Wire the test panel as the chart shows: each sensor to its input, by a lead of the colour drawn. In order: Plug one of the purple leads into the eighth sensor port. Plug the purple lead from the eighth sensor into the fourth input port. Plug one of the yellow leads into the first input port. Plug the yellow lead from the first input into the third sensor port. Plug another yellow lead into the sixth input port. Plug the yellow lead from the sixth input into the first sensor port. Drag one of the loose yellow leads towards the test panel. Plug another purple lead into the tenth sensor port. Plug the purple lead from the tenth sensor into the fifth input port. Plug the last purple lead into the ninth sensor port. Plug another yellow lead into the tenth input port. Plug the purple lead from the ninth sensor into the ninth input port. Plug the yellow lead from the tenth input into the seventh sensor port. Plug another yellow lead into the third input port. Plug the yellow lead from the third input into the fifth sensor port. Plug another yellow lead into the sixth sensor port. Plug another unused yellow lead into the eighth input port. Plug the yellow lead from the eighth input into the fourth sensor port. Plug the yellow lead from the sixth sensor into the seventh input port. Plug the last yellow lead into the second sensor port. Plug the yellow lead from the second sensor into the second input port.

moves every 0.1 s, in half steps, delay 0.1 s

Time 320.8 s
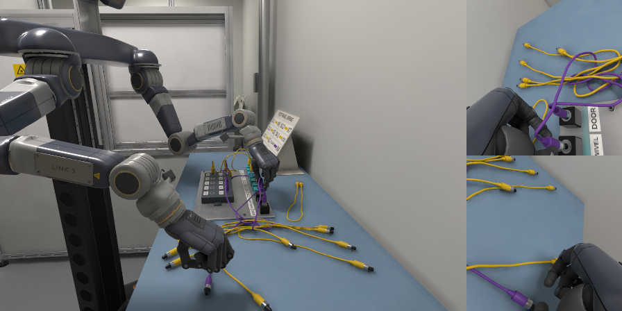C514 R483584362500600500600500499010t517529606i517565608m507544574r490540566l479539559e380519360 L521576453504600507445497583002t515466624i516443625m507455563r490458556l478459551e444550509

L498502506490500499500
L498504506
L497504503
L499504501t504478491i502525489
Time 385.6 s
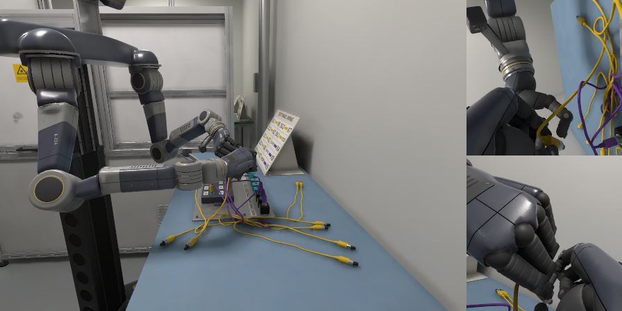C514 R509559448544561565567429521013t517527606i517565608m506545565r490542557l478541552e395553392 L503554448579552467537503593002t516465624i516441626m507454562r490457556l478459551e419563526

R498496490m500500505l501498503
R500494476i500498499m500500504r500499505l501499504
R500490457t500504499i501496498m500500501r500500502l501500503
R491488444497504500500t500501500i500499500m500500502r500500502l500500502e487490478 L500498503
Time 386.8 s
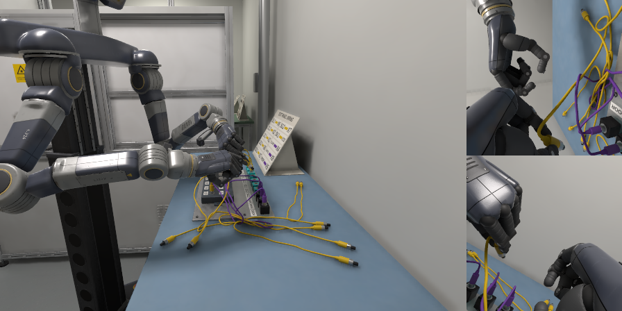C514 R496559427553577537577439516010t517529607i518565608m506543574r490540566l479539560e376547381 L506554454574564481522503598002t516465624i516441626m507454562r490457556l478459551e424562524

R463506481478528513500 L513498525503472527500e528488474
R456512480474534517500 L519502527501466533500
R447516475470542524500e485534596 L525506532501458541500t501486495i503515494
R444516472468546530500e499516550 L529510539497454546500t501485495
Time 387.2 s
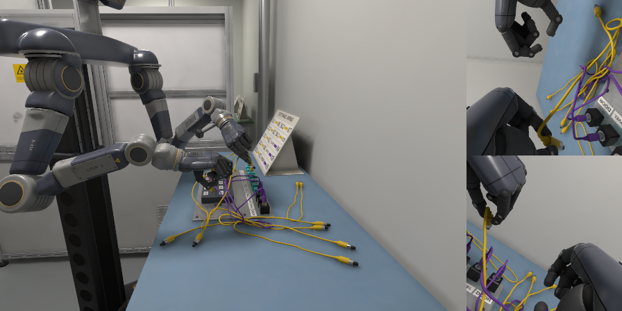C514 R488561422550586512586449507010t517529607i518565608m506543574r490540566l479539560e368558402 L509555459561579497499504600002t515465624i516442626m507454562r490457556l478459551e430559519

R442520472468548533500e515506513 L529516542491454546500t501484495i503517494
R440522471470550534500e529506507 L528522541490456542500t501483494i502517493
R443524471474548536500e536514535 L528528541487460536500t502482494i503519493
R442528472477546538500 L524538540486466531500t502482493i503519492
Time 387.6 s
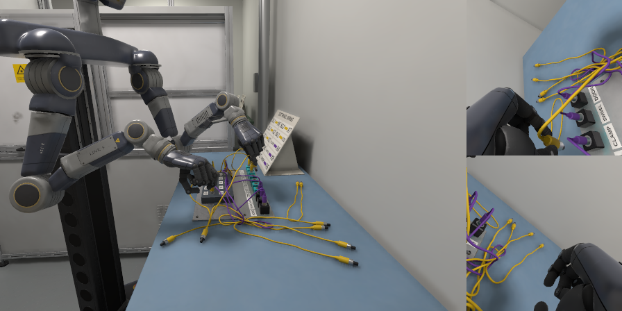C514 R475565414527594478594469483010t517529607i518565608m506543574r490540566l479539560e370560408 L515559468529595509464502593002t515465624i516442626m507454562r490457556l478459551e438555515

R440534474478546540500 L519546536487472523500
R440538474482544538500 L513548528492482515500
R442542475487538536500 L505548518t502485495i502515494
R448544478492528530500 L502538507499498501500t502489497i502511496
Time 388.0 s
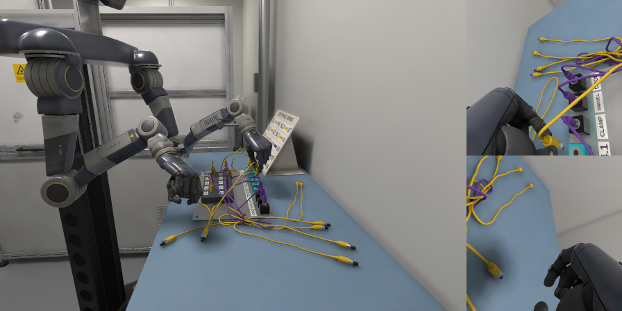C514 R462572407491592461588489453010t517529607i518565608m506543574r490540566l479539560e375564427 L519569475509600504445501584002t515465624i516442625m507454562r490457556l478459551e439555516

R456546480496518520500 L499526501
R468542485496508510500e491496407 L499514499
R481532488499504504500e494494425
R488520495e498496463
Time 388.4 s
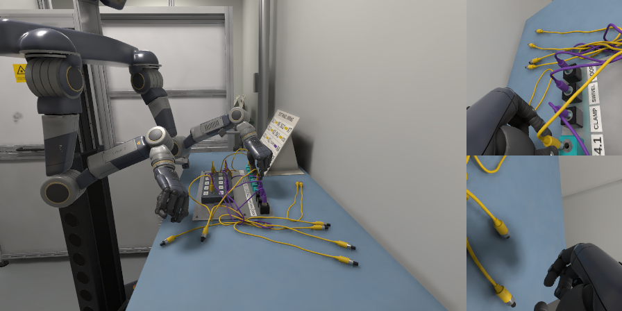C514 R452580403471587459581499441010t517529607i518565608m506543574r490540566l479539560e375563421 L519576476508600504444501583002t515465624i516442625m507454562r490457556l478459551e436556517

Re499498492
hold
hold
hold
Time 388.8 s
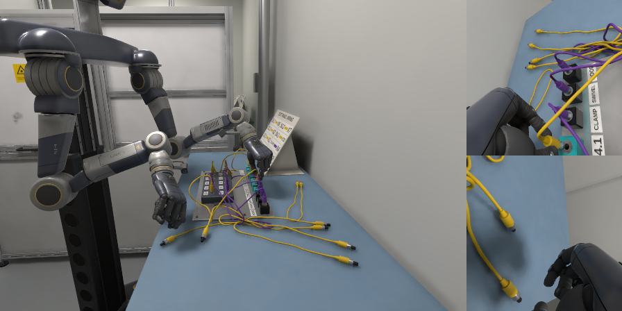C514 R451583402470587460580500440010t517529607i518565608m506543574r490540566l479539560e374562416 L519576476508600504444501583002t515465624i516442625m507454562r490457556l478459551e436556517

hold
L499500501492500506500
L500500503487502512500
L500502503
